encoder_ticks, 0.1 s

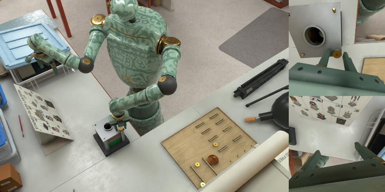R joints 80 -23 63 109 33 152 36, 408 -398 1122, 0 0 -100, 0 -100 0, 110. L joints 104 27 -125 97 -103 69 -86, 466 148 956, 0 0 -100, -74 68 0, 40. Torso joints 396. Base. Camera 1028 661 2142, -54 -33 -77, -50 87 -2
2959,1782,2763,3290,2424,3773,2452,110,3235,2356,630,3149,877,2839,1064,40,396,0,0,2048

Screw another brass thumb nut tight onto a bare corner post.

2959,1782,2763,3290,2424,3773,2452,110,3236,2358,629,3153,876,2838,1067,40,396,0,0,2048
